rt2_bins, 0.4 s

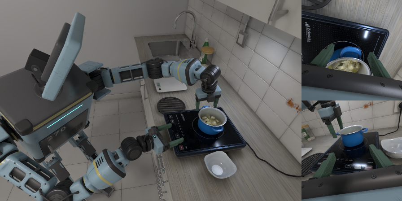R 567 250 138, 44 89 -11, 90 -44 1, 83. L 612 506 132, 6 14 -99, 72 68 14, 83. Camera 778 -220 753, -45 62 -64, 81 59 0

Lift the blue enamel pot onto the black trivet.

0 128 128 128 128 128 128 63 129 130 114 128 128 128 63
